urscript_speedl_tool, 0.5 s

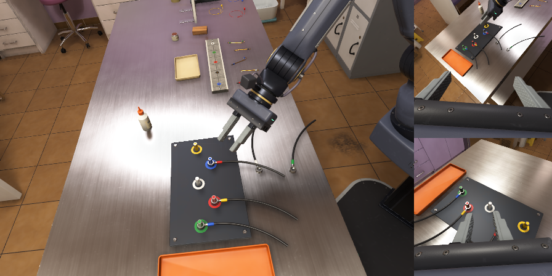R -2 516 398, -63 60 -48, -65 -7 76, 34. L 355 346 135, -70 60 40, 68 36 64, 110. Camera 654, -8 78 63, 99 11 0

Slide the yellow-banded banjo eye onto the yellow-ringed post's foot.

speedl(in_tool([0.036, -0.062, 0.156, -0.29, -0.46, 0.42]), a=5) # right
rq_move(177) # right
speedl(in_tool([-0.001, 0.000, 0.000, 0.00, 0.00, 0.00]), a=5) # left
rq_move(0) # left
